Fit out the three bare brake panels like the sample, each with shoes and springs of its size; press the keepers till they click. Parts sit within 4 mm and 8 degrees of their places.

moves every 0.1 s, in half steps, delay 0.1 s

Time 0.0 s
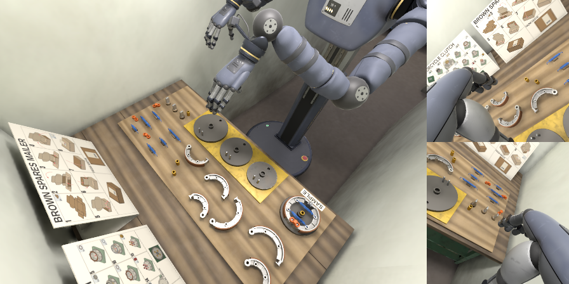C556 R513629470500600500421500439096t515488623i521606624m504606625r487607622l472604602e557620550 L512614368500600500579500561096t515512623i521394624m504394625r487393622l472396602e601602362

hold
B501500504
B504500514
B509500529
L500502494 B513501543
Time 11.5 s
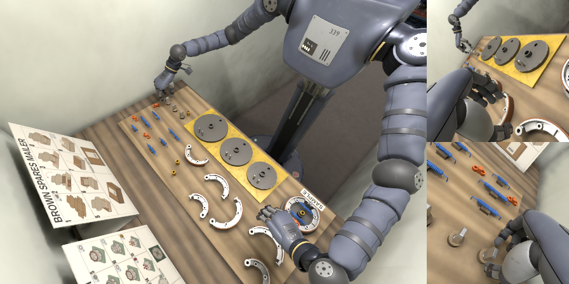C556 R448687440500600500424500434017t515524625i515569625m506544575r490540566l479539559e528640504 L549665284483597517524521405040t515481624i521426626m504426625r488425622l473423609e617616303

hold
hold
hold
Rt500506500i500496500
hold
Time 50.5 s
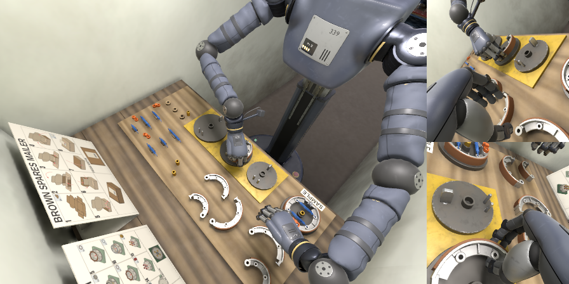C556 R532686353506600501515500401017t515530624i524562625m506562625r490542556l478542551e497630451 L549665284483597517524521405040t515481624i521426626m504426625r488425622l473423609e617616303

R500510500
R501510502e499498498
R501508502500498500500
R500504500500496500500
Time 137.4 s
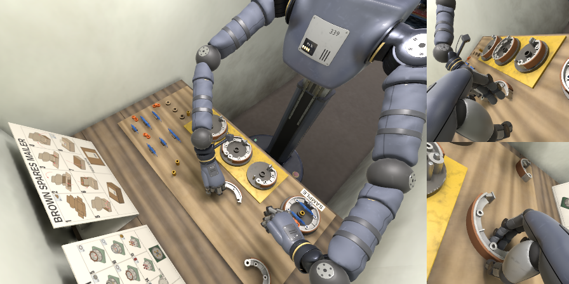C556 R508693327500600500542500409021t515528624i524565626m507563626r490540566l479539559e498618422 L549664284483597518524521405035t515479624i524428625m506428625r490460566l479461560e615618304

Rt501504499i499497499m499498499
Rt501513496i499491498m499494496r500500498l500500498
Rt502523493i498488497m499492495r500500497
Rt502523492i498489497m500490495l501500497
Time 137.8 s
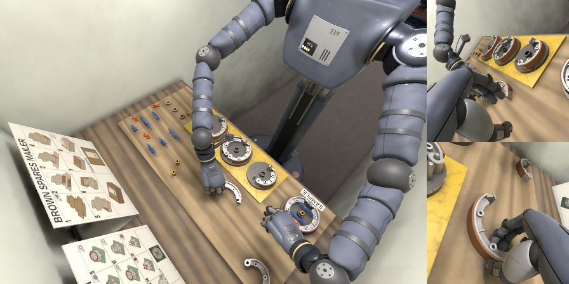C556 R508693327500600500542501409019t515529624i524563625m506561625r490540565l479539558e498618422 L549664284483597518524521405035t515479624i524428625m506428625r490460566l479461560e615618304

R500496500r500500497
R500480500500498500500i499489497r500500497l501501498
R501458502500494500500l500500498
R497434510500486500500r500500497l500500498e474466510
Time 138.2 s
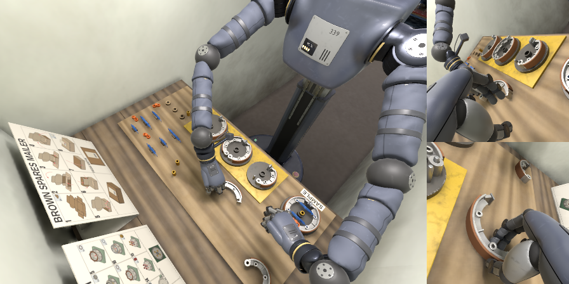C556 R508691327500600500543500410017t515530624i524564625m507561625r490540562l479540555e498618423 L549664284483597518524521405035t515479624i524428625m506428625r490460566l479461560e615618304

R492416523500476500500t502521493i498488496l500500498e467456520
R486416546500468500500e462460539
R480430570499466498500r500501497l500501498e460468557
R472454588499466498500
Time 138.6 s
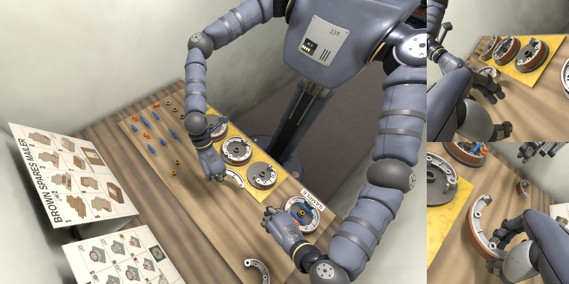C556 R506675334499600500559501419017t515530624i524564625m507561625r490540559l479540553e491610428 L549665284483597518524521405035t515479624i524428625m506428625r490460566l479461560e615618304

R469474596502466499500
R469490602502466499500
R469498602501464497500r500501499l500501499
R468500603501464497500
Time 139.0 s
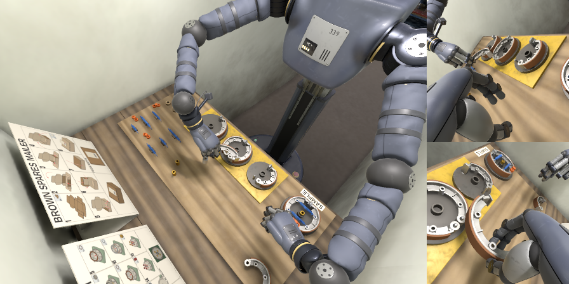C556 R500669355499600500577501436017t515530624i524564625m507561625r490541557l478541552e485607443 L549664284483597518524521405035t515479624i524428625m506428625r490460566l479461560e615618304

R469500602502466499500e489490565
R468500603502466499500r499502499e491484564
R468502603501466497500e495486562
R469502602501466497500e498490559
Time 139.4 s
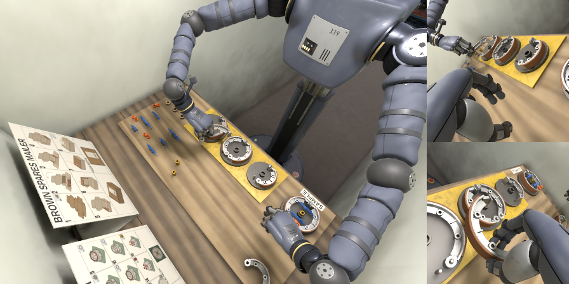C556 R493670377499600500591501458017t515530624i524564625m507561625r490542556l478542551e483605458 L549664284483597518524521405035t515479624i524428625m506428625r490460566l479461560e615618304

R469506601502466499500e499488558
R473516590500468500500
R479526573502472499500
R487534544502482499500
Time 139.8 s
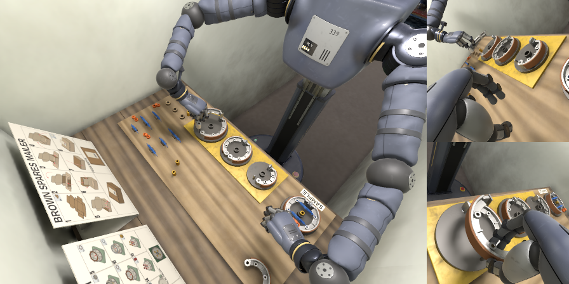C556 R488672397500600499598500481017t515530624i524564625m507561625r490543556l478542551e483603470 L549664284483597518524521405035t515479624i524428625m506428625r490460566l479461560e615618304

R494534517502490499500 L500500500
R500522504
hold
hold
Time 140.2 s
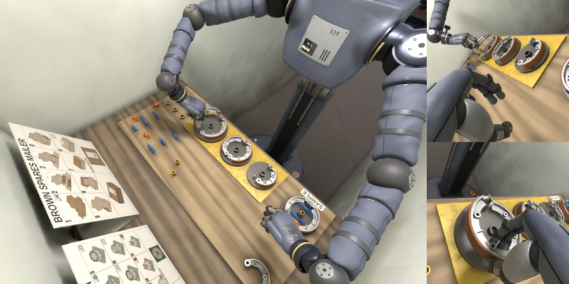C556 R487678401500600500599500488017t515530624i524564625m507561625r490543556l478542551e484605471 L549665284483597518524521405035t515479624i524428625m506428625r490460566l479461560e615618304

hold
R500498500504500499500
R499498498507500497500
R501498497510500494500
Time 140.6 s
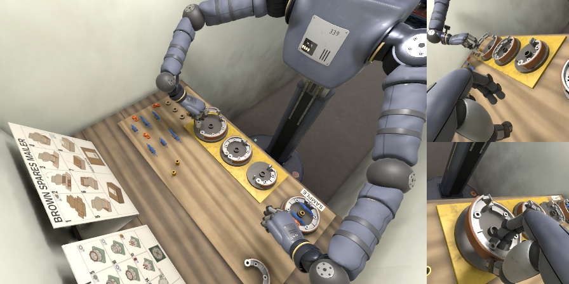C556 R487678401501600502599500488017t515530624i524564625m507561625r490543556l478542551e484605471 L549664284483597518524521405035t515479624i524428625m506428625r490460566l479461560e615618304

R503498497512500493500
R502498499511500496500
R500502500
R500506500
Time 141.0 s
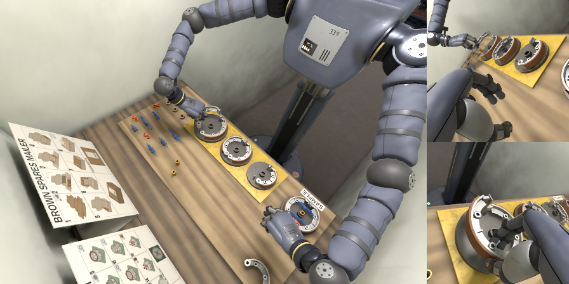C556 R487678401504599509599497488017t515530624i524564625m507561625r490543556l478542551e483606466 L549665284483597518524521405035t515479624i524428625m506428625r490460566l479461560e615618304

R503508501
R501508502
R500508500
hold
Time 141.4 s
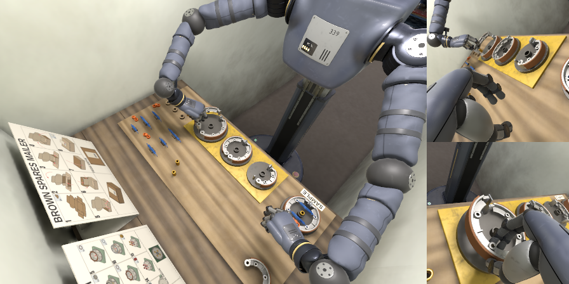C556 R487680401504599509599497488017t515530624i524564625m507561625r490543556l478542551e484607466 L549664284483597518524521405035t515479624i524428625m506428625r490460566l479461560e615618304

hold
R500500500
hold
hold
R500498500499500498500
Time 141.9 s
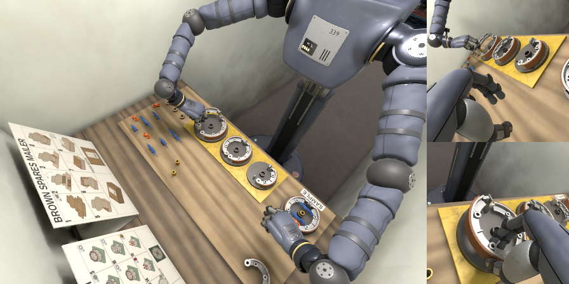C556 R487680401504599509599497488017t515530624i524564625m507561625r490543556l478542551e484607465 L549664284483597518524521405035t515479624i524428625m506428625r490460566l479461560e615618304

R500498500500500496500
R502500499500500496500
R502502499
R500502500
